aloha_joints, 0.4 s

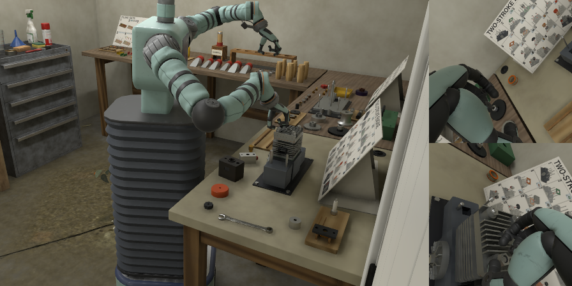R joints 40 60 -44 125 69 -81 64, 434 -176 185, 0 1 -100, 90 43 0, 11, tips 13 22 91, 15 55 92, 6 37 62. L joints 65 85 -41 129 106 -82 63, 418 215 366, 0 0 -100, -91 42 0, 25, tips 14 -14 91, 13 -65 92, 5 -37 62. Torso joints 323. Base. Camera 258 -1465 694, -3 91 -41, 100 5 3
[1.128, 1.480, -0.717, 2.252, 1.848, -1.430, 1.094, 0.31, 0.014, -0.014, 0.091, 0.013, -0.065, 0.092, 0.005, -0.037, 0.062, 0.704, 1.049, -0.764, 2.181, 1.207, -1.412, 1.122, 0.14, 0.013, 0.022, 0.091, 0.015, 0.055, 0.092, 0.006, 0.037, 0.062, 0.323, 0.000, 0.000, 0.000]

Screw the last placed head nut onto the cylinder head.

[1.139, 1.467, -0.725, 2.249, 1.847, -1.443, 1.106, 0.31, 0.014, -0.014, 0.091, 0.013, -0.065, 0.091, 0.005, -0.037, 0.061, 0.642, 1.138, -0.722, 2.195, 1.223, -1.326, 1.049, 0.12, 0.015, 0.024, 0.091, 0.015, 0.056, 0.091, 0.006, 0.036, 0.061, 0.323, 0.000, 0.001, 0.001]
